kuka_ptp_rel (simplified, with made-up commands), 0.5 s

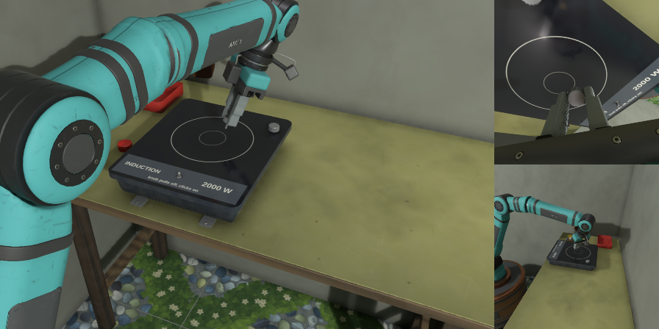R joints -16 21 77 15 98 -139, 761 264 129, -34 16 -93, -42 -91 0, 23. Base. Camera 175 -365 639, 57 56 -59, 71 -70 1

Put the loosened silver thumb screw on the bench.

PTP_REL {A1 9.65, A2 7.10, A3 -8.09, A4 19.01, A5 -0.17, A6 21.84}
GRIP(0.0)
